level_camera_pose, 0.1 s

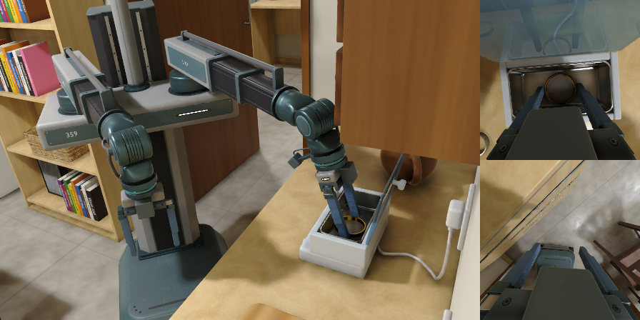R -232 581 700, 0 100 0, -97 0 -26, 80. L 183 570 718, 27 95 -15, -50 0 -87, 68. Camera 625, -4 49 87, 100 9 0
R442645425500600500403500474080 L546642429527595485450500413068

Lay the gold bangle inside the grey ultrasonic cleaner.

L546642429527595485450500413079
